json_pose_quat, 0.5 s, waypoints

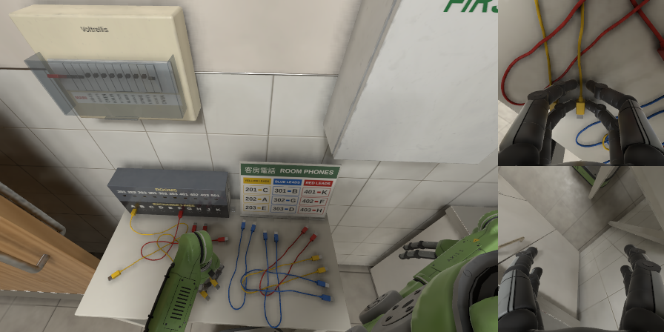R 242 -562 981, 0 0 -100, 77 64 0, 126, tips 18 -74 147, 18 74 147, -18 74 147, -18 -74 147. L 328 104 856, 0 0 -100, 66 -75 0, 11, tips 18 14 146, 18 -13 147, -18 -15 147, -18 14 147. Base. Camera 109 -10 1653, 66 -7 -75, -11 -99 0
{"right": {"position": [0.242, -0.562, 0.981], "rotation": [0.001, 0.424, 0.906, 0.001], "gripper": 0.126, "thumb": [0.018, -0.074, 0.147], "index": [0.018, 0.074, 0.147], "middle": [-0.018, 0.074, 0.147], "ring": [-0.018, -0.074, 0.147]}, "left": {"position": [0.328, 0.104, 0.856], "rotation": [0.000, -0.936, -0.351, 0.000], "gripper": 0.011, "thumb": [0.018, 0.014, 0.146], "index": [0.018, -0.013, 0.147], "middle": [-0.018, -0.015, 0.147], "ring": [-0.018, 0.014, 0.147]}, "base": [0.000, 0.000, 0.000]}

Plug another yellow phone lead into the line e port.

{"left": {"gripper": 0.000, "thumb": [0.018, 0.004, 0.147], "index": [0.018, -0.002, 0.147], "middle": [-0.018, -0.014, 0.147], "ring": [-0.018, 0.013, 0.147]}}
